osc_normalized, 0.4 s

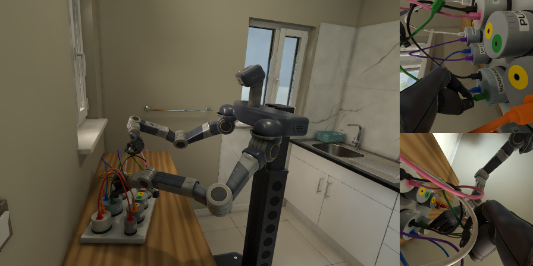R 631 -109 1093, 56 68 -47, -77 64 0, 0, tips 18 39 106, 19 52 107, 6 45 63, -10 43 56, -22 42 51. L 698 25 956, 78 -6 -63, 1 100 -9, 0, tips 14 -36 126, 16 -53 126, 6 -44 68, -10 -41 60, -21 -40 55. Base. Camera 589 989 1504, -27 -93 -26, -96 26 6

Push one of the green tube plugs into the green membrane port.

[0.000, 0.000, 0.000, 0.000, 0.000, 0.000, 1.00, 0.000, 0.000, 0.000, 0.000, 0.000, 0.000, 0.000, 0.000, 0.000, 0.000, 0.000, 0.000, 0.000, 0.000, 0.000, 0.003, 0.002, -0.024, 0.000, 0.000, 0.000, 1.00, 0.003, -0.030, -0.013, 0.007, 0.028, -0.009, 0.000, 0.000, -0.007, 0.000, 0.000, 0.000, 0.004, -0.006, -0.007, 0.000, 0.000, 0.000]
